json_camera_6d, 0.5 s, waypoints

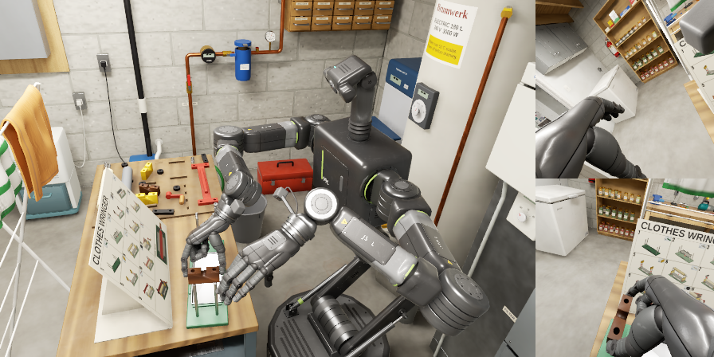R -157 226 947, 3 99 10, -99 4 -12, 48, tips 15 4 125, 15 90 126, 7 45 63, -10 43 56, -22 42 51. L -44 220 787, -32 89 34, 77 3 64, 96, tips 15 12 123, 21 -106 124, 4 -106 125, -13 -107 122, -28 -104 102. Base. Camera 881, 3 -84 -54
{"right": {"position": [-0.157, 0.226, 0.947], "rotation": [0.124, 0.098, -0.988, -0.992, 0.038, -0.121], "gripper": 0.048, "thumb": [0.015, 0.004, 0.125], "index": [0.015, 0.090, 0.126], "middle": [0.007, 0.045, 0.063], "ring": [-0.010, 0.043, 0.056], "little": [-0.022, 0.042, 0.051]}, "left": {"position": [-0.044, 0.220, 0.787], "rotation": [-0.556, -0.461, 0.691, 0.769, 0.030, 0.639], "gripper": 0.096, "thumb": [0.015, 0.012, 0.123], "index": [0.021, -0.106, 0.124], "middle": [0.004, -0.106, 0.125], "ring": [-0.013, -0.107, 0.122], "little": [-0.028, -0.104, 0.102]}, "base": [0.000, 0.000, 0.000]}

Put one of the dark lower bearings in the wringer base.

{"right": {"position": [-0.160, 0.291, 0.989], "rotation": [0.123, 0.101, -0.987, -0.992, 0.039, -0.120], "gripper": 0.034, "thumb": [0.016, 0.017, 0.125], "index": [0.016, 0.077, 0.126], "middle": [0.007, 0.045, 0.063], "ring": [-0.010, 0.043, 0.055], "little": [-0.021, 0.041, 0.051]}, "left": {"position": [-0.044, 0.219, 0.787], "rotation": [-0.556, -0.461, 0.691, 0.769, 0.031, 0.639], "gripper": 0.096, "thumb": [0.015, 0.012, 0.123], "index": [0.021, -0.106, 0.124], "middle": [0.004, -0.106, 0.125], "ring": [-0.013, -0.107, 0.122], "little": [-0.028, -0.104, 0.102]}, "base": [0.000, 0.000, 0.000]}
